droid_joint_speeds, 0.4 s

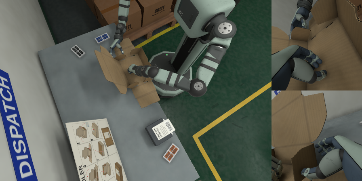R joints 80 40 40 90 -42 2 -18, 533 -72 48, 3 96 -29, 100 -4 0, 59, tips 13 6 104, 18 79 105, 4 75 105, -11 74 102. L joints 72 41 93 99 46 5 -108, 479 73 15, 1 -1 -100, -38 92 -1, 17, tips 13 -25 104, 18 -55 105, 4 -54 105, -10 -55 102. Torso joints 721. Base. Camera 691 459 977, -16 -26 -95, -89 45 3

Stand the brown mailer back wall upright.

[0.04, 0.03, -0.02, -0.02, 0.03, -0.04, 0.02, 0.26, 0.000, 0.000, 0.000, 0.000, -0.010, 0.000, 0.000, -0.003, 0.001, 0.000, 0.000, 0.000, 0.00, 0.00, 0.00, 0.00, 0.00, 0.00, 0.00, 0.59, 0.000, 0.000, 0.000, 0.000, 0.000, 0.000, 0.000, 0.000, 0.000, 0.000, 0.000, 0.000, 0.000, 0.000, 0.000, 0.000]
